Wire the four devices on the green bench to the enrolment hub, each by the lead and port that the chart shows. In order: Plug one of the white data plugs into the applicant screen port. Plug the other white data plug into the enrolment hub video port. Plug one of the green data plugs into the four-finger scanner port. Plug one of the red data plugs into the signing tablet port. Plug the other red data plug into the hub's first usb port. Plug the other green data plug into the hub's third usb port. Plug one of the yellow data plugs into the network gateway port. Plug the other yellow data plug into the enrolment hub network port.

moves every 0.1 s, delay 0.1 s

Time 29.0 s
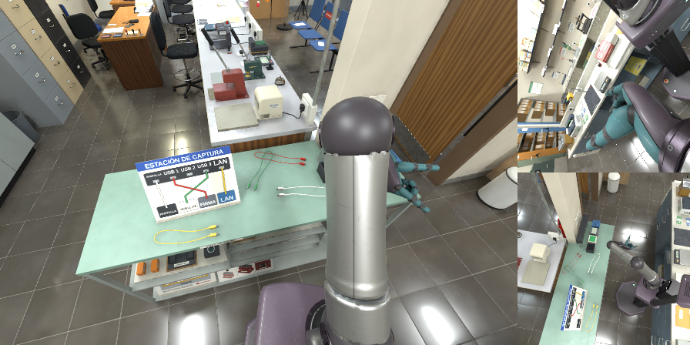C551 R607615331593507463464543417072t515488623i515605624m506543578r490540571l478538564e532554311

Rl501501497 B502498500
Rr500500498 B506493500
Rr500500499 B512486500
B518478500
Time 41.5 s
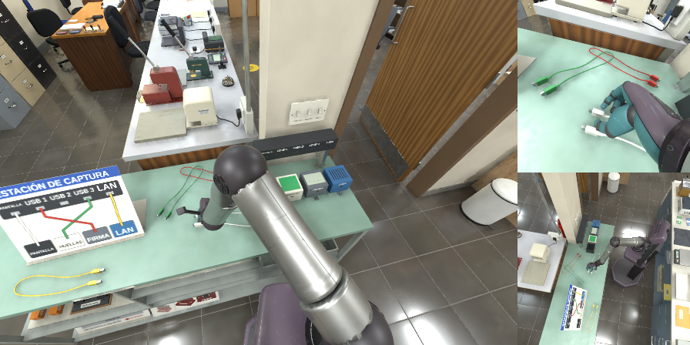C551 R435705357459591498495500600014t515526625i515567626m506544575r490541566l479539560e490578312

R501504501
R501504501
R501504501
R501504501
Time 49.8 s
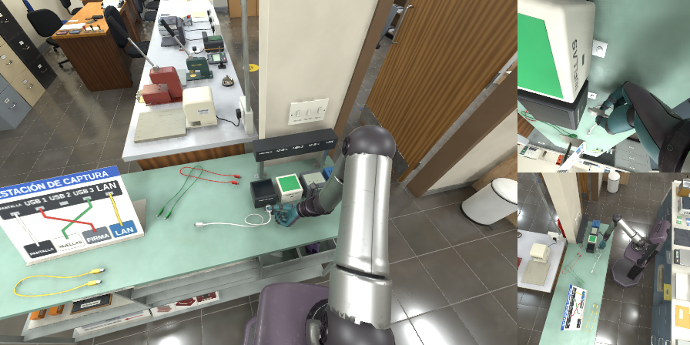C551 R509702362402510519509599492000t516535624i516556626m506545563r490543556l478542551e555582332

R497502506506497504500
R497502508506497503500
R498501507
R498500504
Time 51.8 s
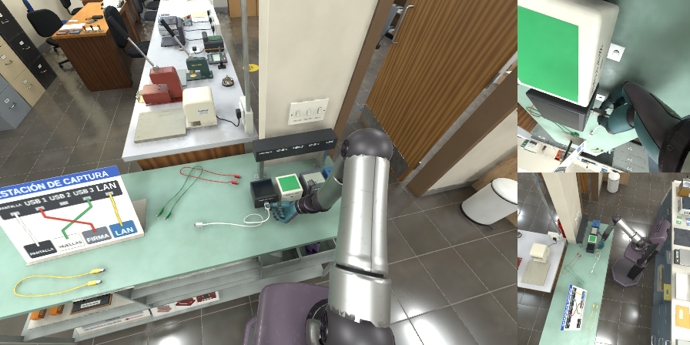C551 R507702366402506516506600498000t513537623i518557626m506545563r490543556l478542551e556585334

R501499495t508521492i503475488
R502498491
R503498488t508518493i502478490
R503499489t508512496i502486494
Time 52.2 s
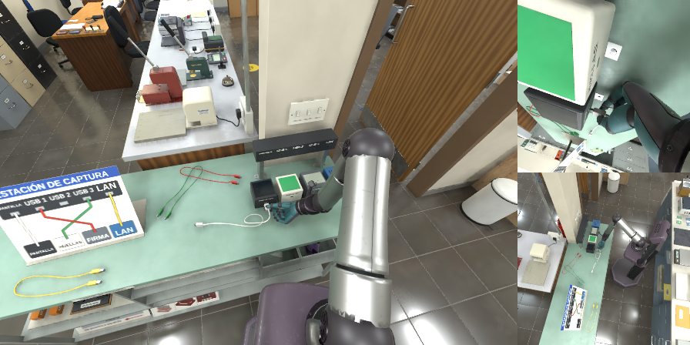C551 R507702365402506516506600498000t513536624i517556626m506545563r490543556l478542551e557585333

Rt507509497i500488495
hold
Ri501489496
hold
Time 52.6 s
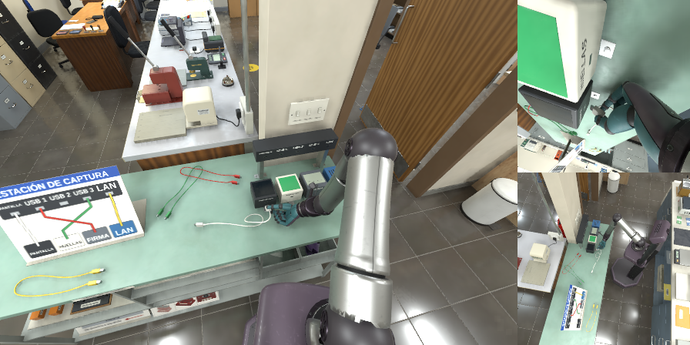C551 R508702363402506516506600498001t518535624i516556625m506545563r490543556l478542551e558584333

hold
Rt501511497
hold
hold
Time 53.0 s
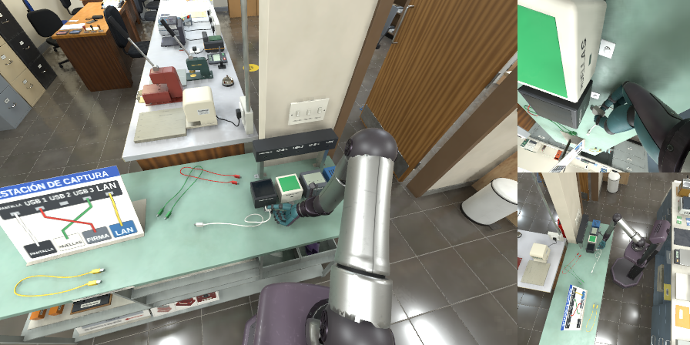C551 R508702363402506516506600498001t519535624i516556625m506545563r490543556l478542551e558584333

R503496488t500511496
R505492478500500498500e500488494
R507489477501500491500
R508488483503500481500
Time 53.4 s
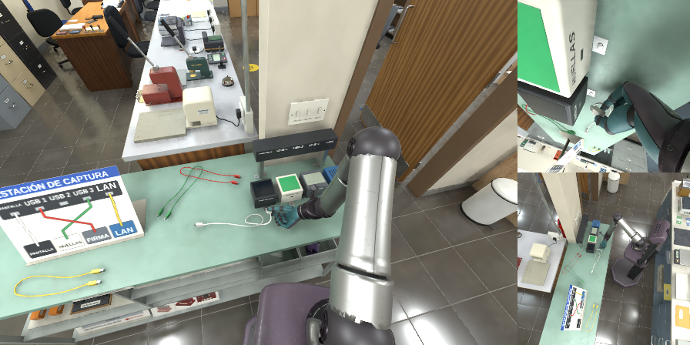C551 R509701359402507516507600498001t517535624i516556625m506545563r490543556l478542551e558583332

R507489491504500472500
R507489495505501467500
R507491497506501464500t501513496i502487495
R508493497506501463500t501516495i503484494
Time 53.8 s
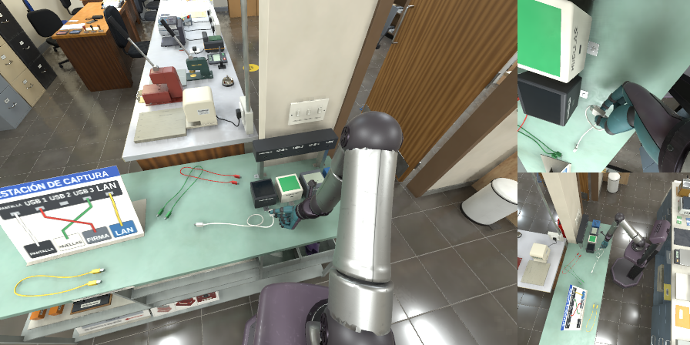C551 R512698356409537518538593503001t517535624i516556625m506545563r490543556l478542551e549569325

R508495498506501464500t501518494i503482493e452474477
R508497498506501466500t502520493i504480491e441483479
R507499497506500468500t503522492i505477490e424493479
R506501497506500470500t503523491i505476489e410503476
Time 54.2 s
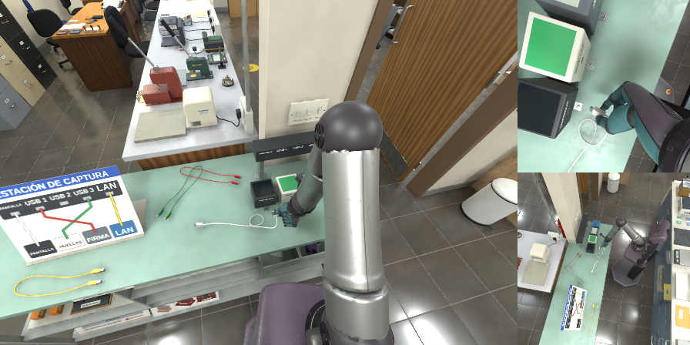C551 R516698356434572523575566509000t516536624i516556625m506545563r490543556l478542551e526559315

R505501497506499471500
R504502498507499469500
R504503498508498466500
R503503499508496466500e427532469
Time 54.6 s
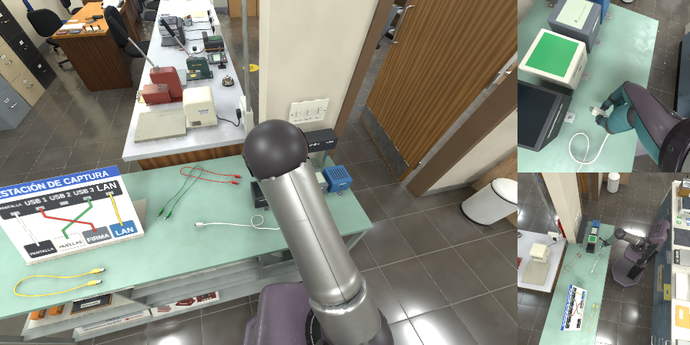C551 R519700355458587527591539514000t516536624i516556625m506545563r490543556l478542551e504561308

R502504500508495469500
R501505500507495476500
R500508500506496482500
R500511499504498489500t503520492i504479490
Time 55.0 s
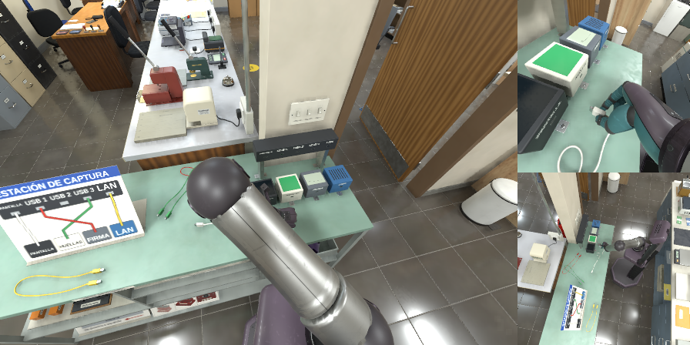C551 R520702355488593534598505521000t516536624i516556625m506545563r490543556l478542551e482572299

R501514499502499494500t502513496i503485495
R501516498t501510497i502489496
R501515499
R500511499t502510497
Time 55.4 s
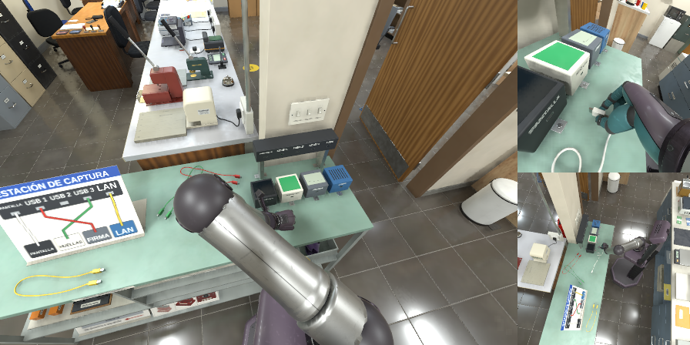C551 R521707355494593536597497522000t515535624i517556626m506545563r490543556l478542551e475580297

hold
hold
hold
hold
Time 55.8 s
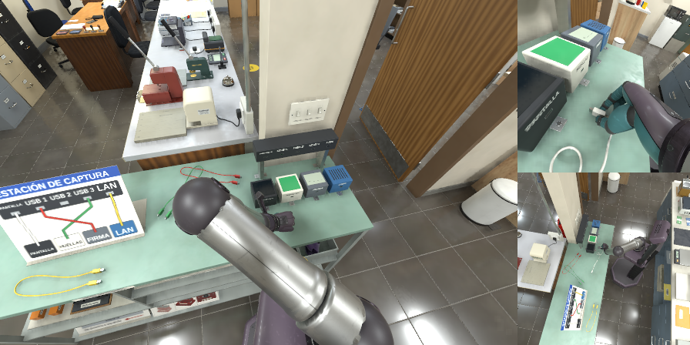C551 R521709355494593536597497522000t515535624i516556626m506545563r490543556l478542551e474583297

R501500499t502507498i501493498
Rt500502500i500498500
Rt500498500i500501500
Rt500497500i500503500
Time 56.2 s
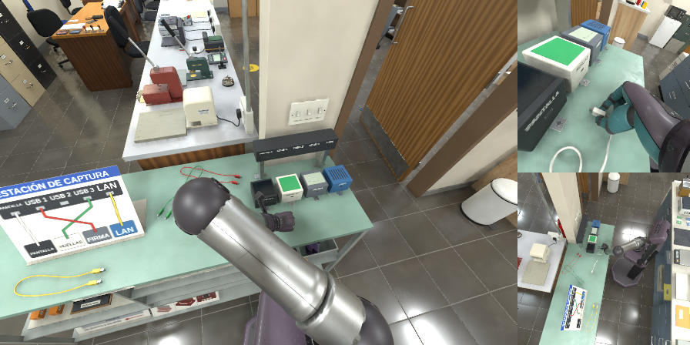C551 R521709355494593536597498522002t515534625i516557626m506545563r490543556l478542551e474583297

Rt500494499i499508499m500500501r500499501l500500501
Rt500491499i499511499m500499505r500498504l500498504
R501500499500502500500t500495500i499507500m500499504l500499503
R501499499501505500500m500499507r500499506l501498505
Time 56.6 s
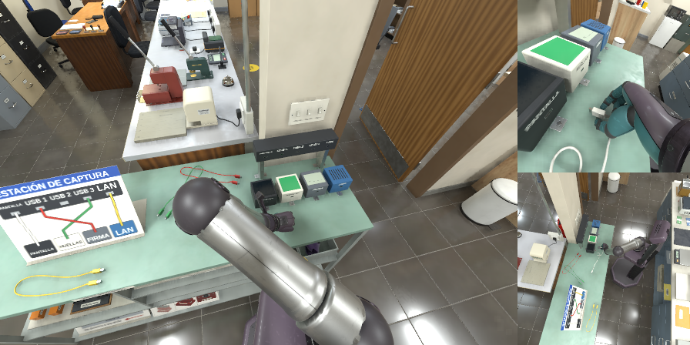C551 R521709355494593536597498522014t515527624i516566625m506544566r490541558l478541553e474584297

R500499499501506500500m500500504l500500503
R500500499501507501500m500501504r500500504l500500503
R500500498501507501500m500500502r500500502
R500500498501507501500m500500502r500500502l501500502
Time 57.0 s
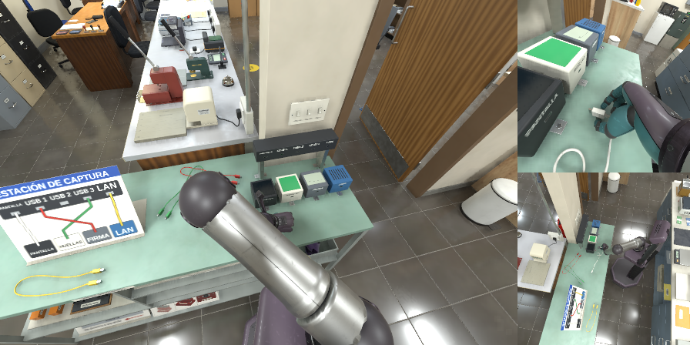C551 R521709355497593537599498514015t515526624i515568626m506544571r490541564l478540558e477582300

R500500499501507500500m500500502
R500500499501507500500m500500502
R500500499500507501500r500499501l500499501
R500500499500507501500
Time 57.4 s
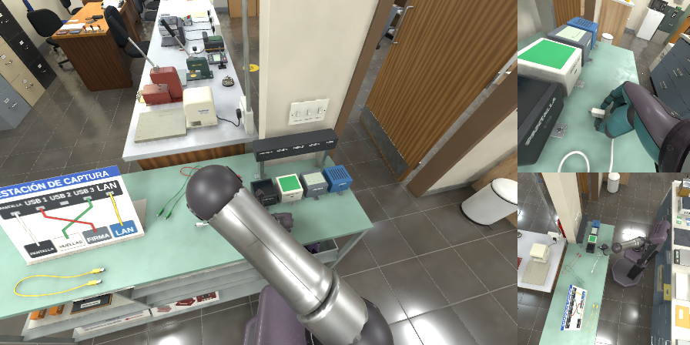C551 R520709355499592538600498507014t515527624i515568626m507544573r490541565l479540559e479581302

R500500499501507501500
R500500499501507500500
R500500499501507500500
R500500499501507500500
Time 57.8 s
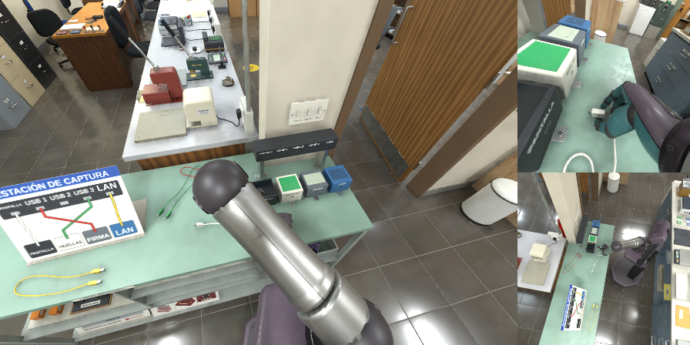C551 R520709355502592539600499499014t515527624i515567626m507543574r490540566l478539560e481580305

R500500499501507501500
R500500499501507501500t500499501
R499500499501507501500
R500500499500507501500
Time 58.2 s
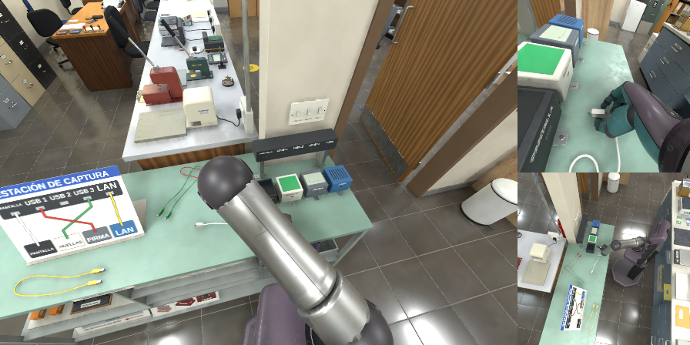C551 R520709355504592540600500490014t515527624i515567626m507543574r490540566l478539560e483580307

R500500499500507500500
R500500499501506500500t500498500
R500500499501504500500
hold
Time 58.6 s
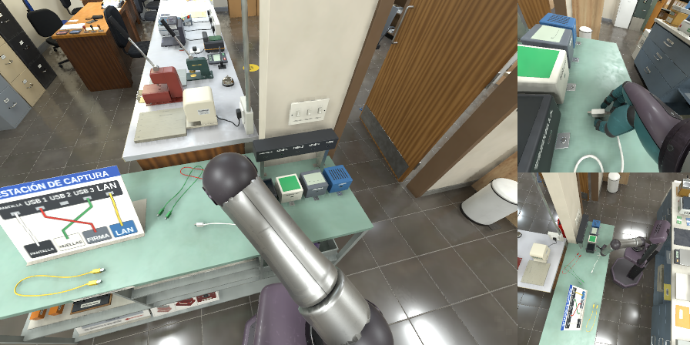C551 R520709355507592540598500483014t515527625i515567626m507543574r490540566l478539560e485580309

R501500499500501500500
hold
hold
Rt499499500
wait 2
R501499500498499500500
R501499500496497500500
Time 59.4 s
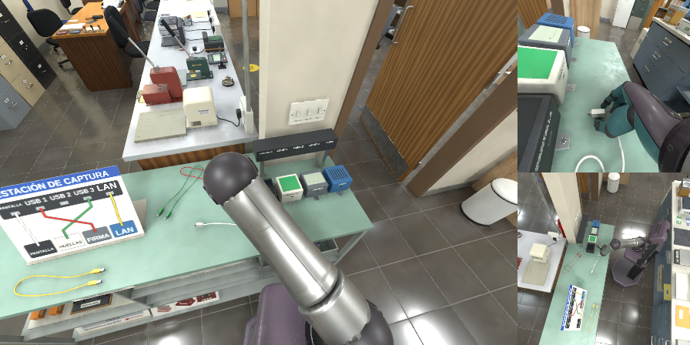C551 R520709355507591540598500481014t515526625i515567626m507543574r490540566l478539560e485580309

R501498500494496501500
R501498500494495501500
R501498500494495501500
R501498500494495500500
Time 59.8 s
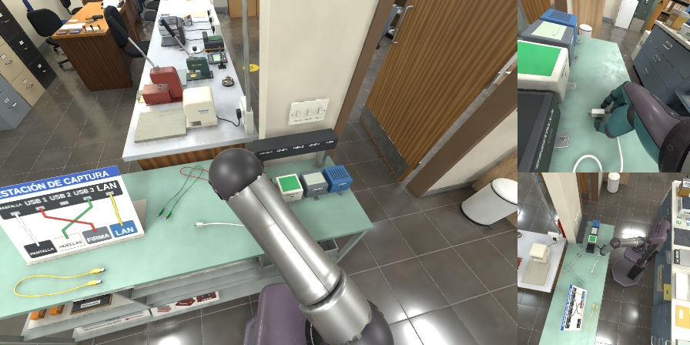C551 R520709355505594535599500485015t515526625i515567626m507543574r490540566l478539560e488578311

R501498500494495500500t500501500
R501498500493496500500e508496504
R501498500493496501500
R501498500494496501500
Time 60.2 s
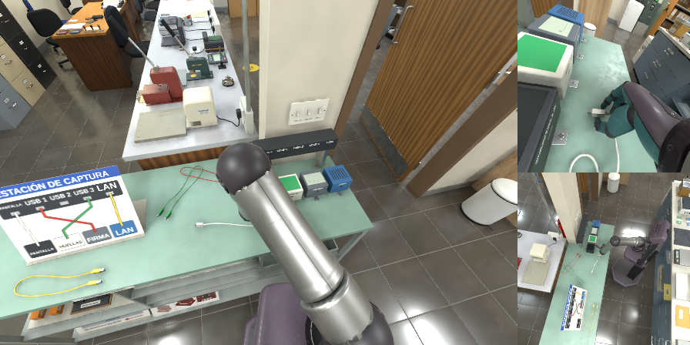C551 R520708355504596528600499491014t515526625i515567626m507543574r490540566l478539560e491577312

R501498500494495500500
R501498500494495500500
R501498500494495500500
R501498500494495501500
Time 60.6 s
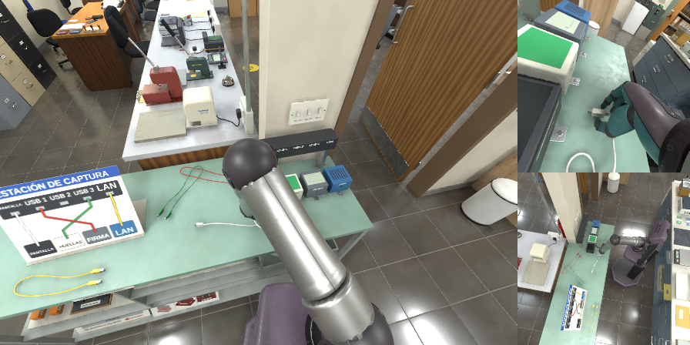C551 R520708355502598520600499496014t515526625i515567626m507543574r490540566l478539560e494575314

R501498500494495501500
R501498500493496501500
R500498500493496500500
R501498500493496500500
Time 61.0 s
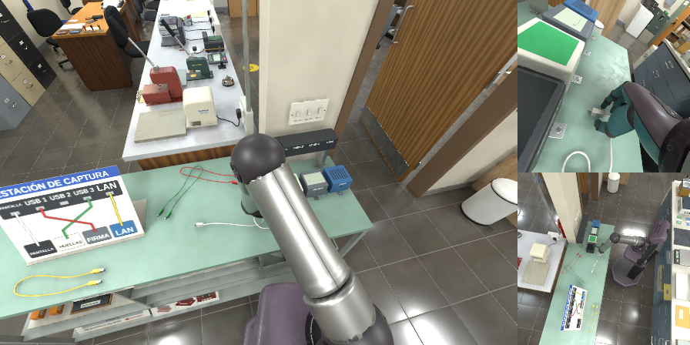C551 R520707355500599513600499502014t515526625i515567626m507543574r490540566l478539560e498574316

R500498500494495500500
R501498500495495501500
hold
R501499499498498500500
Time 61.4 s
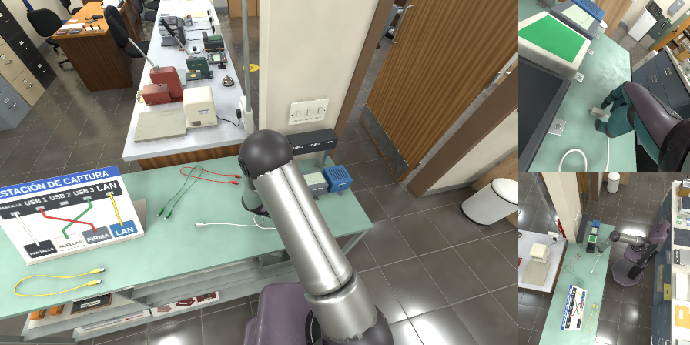C551 R520707355500600505600500508014t515526625i515567626m507543574r490540566l478539560e501573317

R501499499499500500500
hold
hold
hold
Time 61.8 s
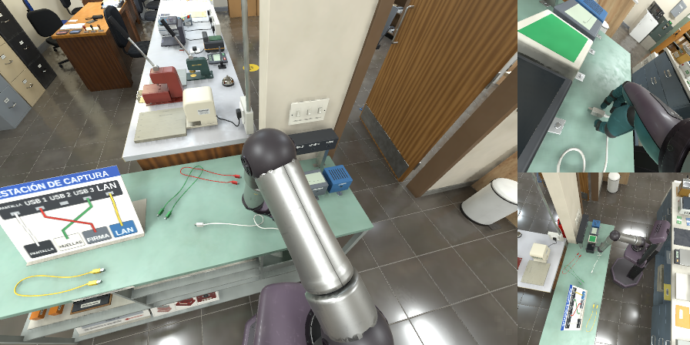C551 R520707355500600503600500509014t515526625i515567626m507543574r490540566l478539560e502573318

hold
R501501499503499500500t500506500i500494500
R501501498506498501500
Rt500505500i500494500
R501500498t500505500i500493500
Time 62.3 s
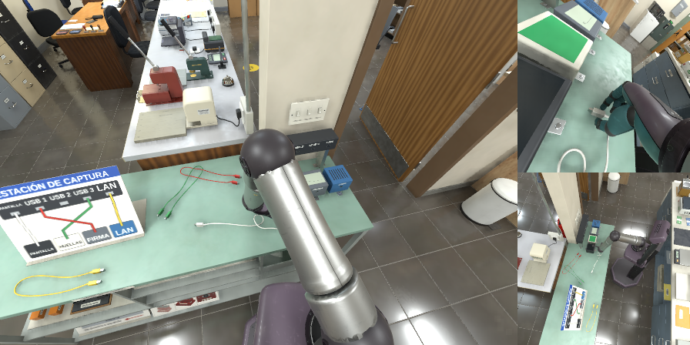C551 R520707355500600506600500510008t515531625i515563626m507544574r490540566l478539560e501573317

R501500499501500500500t500505500i501494500
Rt500505500i501493500
Rt501505498i501493498
R501499499t502515494i503483493m500500498r500501498l501500498
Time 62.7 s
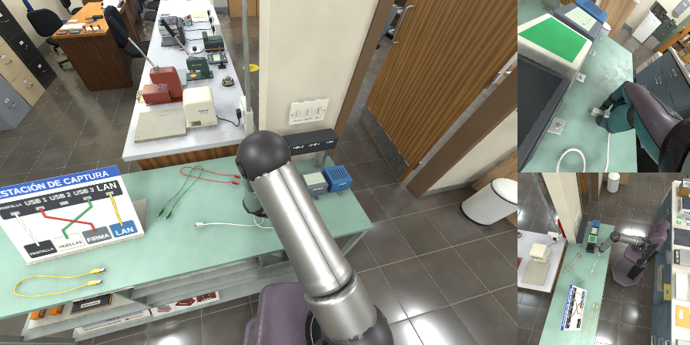C551 R520707355499600509599500510001t515535625i516558627m507544574r490540566l478539560e500573316

Rt503526489i505475487m500500497r500500497
Rt503529487i505473486m500500497r500500497l501501497
Rm500500497r500500497
Rt504528488m500500497r500500497l501500498
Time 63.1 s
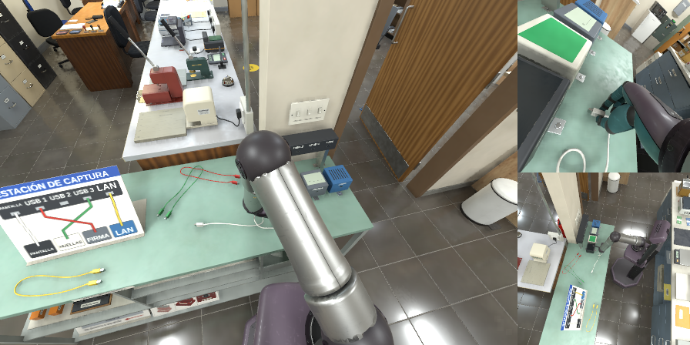C551 R520707355499600509599500510000t515536624i516555625m507544571r490540563l479539557e500573316

Rm500500497r500500497l500500498
Rm500500497r500500497l500500498
hold
Rm500500497r500501497l500501498
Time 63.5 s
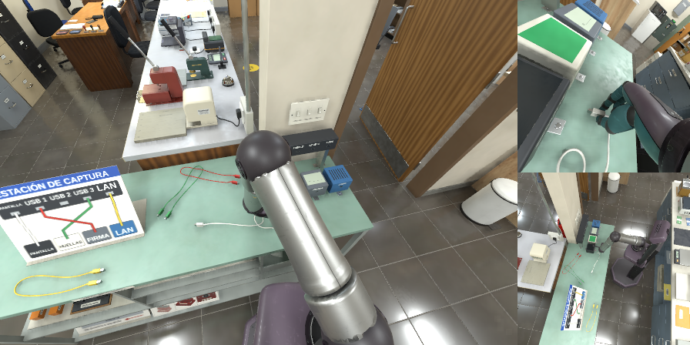C551 R520707355499600509599500510000t514536624i517555626m507544567r490540560l479540554e500573316

hold
hold
R501488498501500501500t505528488m500501498r500501499l500501498
R501477497502499502500
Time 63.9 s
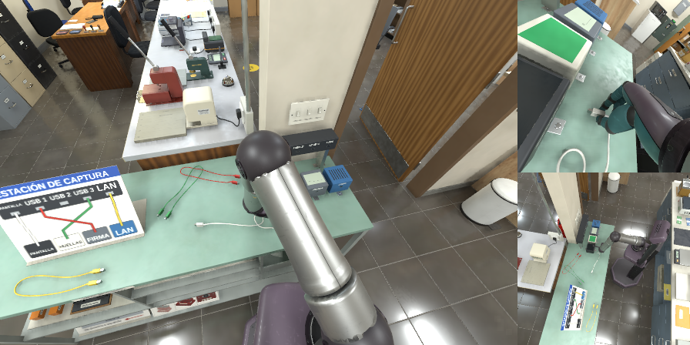C551 R520707355499600509599500510000t514536624i517555626m507544564r490541557l479541552e500573316

R501474497505496509500
R500480497508493516500r499501499e510471480
R500488497510492525500e511474481
R498492497509493531500e510479485
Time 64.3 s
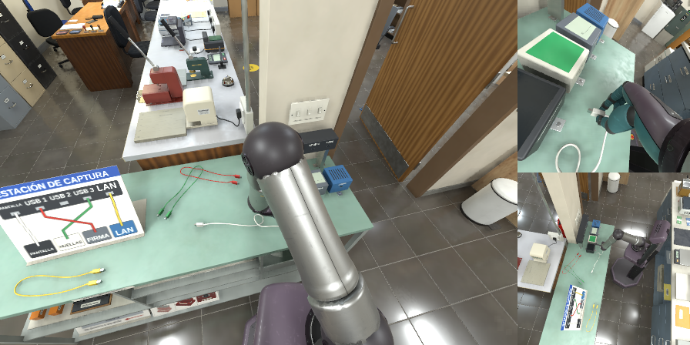C551 R519700355487598515598511516000t515536624i517555626m507545563r490542556l478542551e503565312

R497494496507496536500e516485494
R497495497504499538500e526491505
R497498496500502539500e550494519
R497499499497503539500e571499527
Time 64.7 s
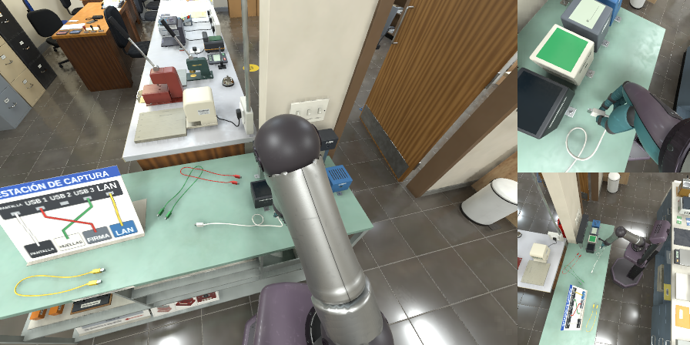C551 R517698354448583520585548521000t515536624i517555626m507545563r490542556l478542551e508559309

R496500500494504538500
R496501500492503538500t506528488r500501500
R495503500489502537500
R495505500488500537500
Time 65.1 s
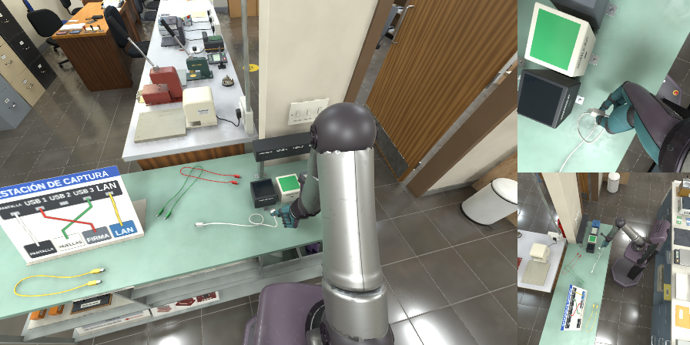C551 R513697354418554518557581513000t515536624i517555626m507545563r490543556l478542551e531560318

R496506499486500535500
R497508500487501533500
R497509506489502527500e527541524
R496511513493502520500
